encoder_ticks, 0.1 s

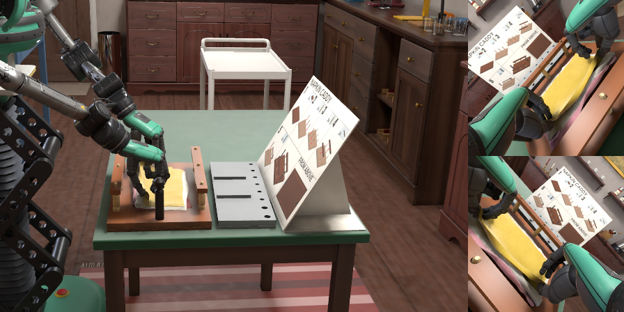R joints 3 83 -44 118 7 -26 67, 369 -319 826, 15 -3 -99, 96 26 14, 13, tips 13 22 124, 20 50 123, 5 50 122, -10 38 59, -21 37 55. L joints 35 8 -76 94 1 -72 59, 360 -135 817, 3 -2 -100, -93 36 -3, 0, tips 12 -35 125, 21 -47 121, 4 -49 120, -10 -38 58, -21 -37 55. Torso joints 324. Base. Camera 365 -1682 1406, 13 93 -34, 99 -13 3
2078,2995,1548,3394,2122,1754,2807,13,13,22,124,20,50,123,5,50,122,-10,38,59,-21,37,55,2443,2143,1185,3121,2064,1225,2718,0,12,-35,125,21,-47,121,4,-49,120,-10,-38,58,-21,-37,55,324,0,0,2048

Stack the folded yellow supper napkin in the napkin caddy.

2089,2999,1546,3395,2187,1755,2756,13,13,22,124,20,50,123,5,50,122,-10,38,59,-21,37,55,2443,2143,1185,3121,2064,1225,2718,0,12,-38,124,20,-45,120,4,-48,120,-10,-38,59,-20,-37,55,324,0,0,2048
